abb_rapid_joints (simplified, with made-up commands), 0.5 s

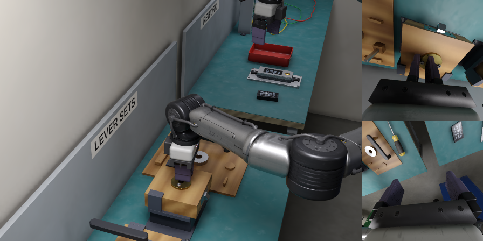R joints 114 8 -92 78 113 -96 71, 516 38 314, 0 0 -100, 0 -100 0, 94. L joints 110 75 -114 92 95 -85 -145, 483 530 119, 0 0 -100, -33 94 0, 15. Torso joints 248. Camera -11 1336 861, 45 -72 -53, -84 -55 3
T_ROB_R: MoveAbsJ [114.0,8.2,-91.8,78.1,113.0,-96.4,70.8], v10, fine, tool0;
T_ROB_R: g_MoveTo 94.0;
T_ROB_L: MoveAbsJ [110.3,75.0,-114.4,92.0,94.9,-85.0,-145.1], v10, fine, tool0;
T_ROB_L: g_MoveTo 15.3;
Set_torso [248.5];

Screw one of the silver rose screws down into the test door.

T_ROB_R: MoveAbsJ [114.2,8.2,-91.7,77.9,113.1,-96.6,70.7], v10, fine, tool0;
T_ROB_L: MoveAbsJ [112.8,74.6,-117.1,92.0,95.6,-84.8,-77.2], v30, fine, tool0;
Set_torso [246.0];
